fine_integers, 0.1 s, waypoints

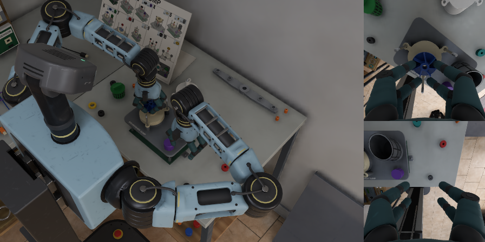R 343 -124 202, 0 0 -100, 0 -100 0, 55, tips 19 -36 131, 19 36 131, -19 35 131, -19 -36 131. L 395 94 161, 2 2 -100, 56 -83 -1, 33, tips 19 25 131, 19 -24 131, -19 -12 128, -19 12 128. Base. Camera -145 -567 1230, 43 41 -81, 68 -73 0
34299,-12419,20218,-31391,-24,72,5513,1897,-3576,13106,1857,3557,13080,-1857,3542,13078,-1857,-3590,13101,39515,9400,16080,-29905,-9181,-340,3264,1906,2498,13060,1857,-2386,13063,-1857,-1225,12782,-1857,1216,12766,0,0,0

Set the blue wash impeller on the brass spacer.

34398,-12406,20181,-31382,-273,36,5561,1896,-3572,13104,1857,3620,13081,-1857,3649,13078,-1857,-3720,13102,39515,9407,14690,-29900,-9183,-340,1758,1898,1721,12865,1857,-1147,12670,-1857,-1139,12704,-1857,1170,12682,43,8,0
